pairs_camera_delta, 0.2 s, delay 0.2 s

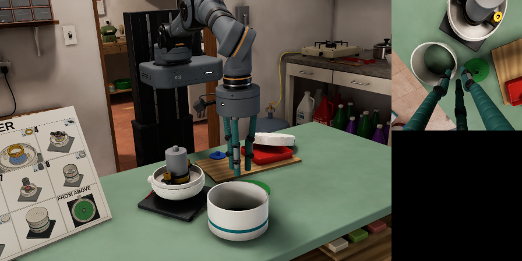R 105 87 894, 6 94 33, -67 -21 71, 29. Camera 499, -6 -94 -33

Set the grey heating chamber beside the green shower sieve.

position x=-82 y=-62 z=+3 rotation rx=+1.0 ry=+12.9 rz=+4.5 grip=+41
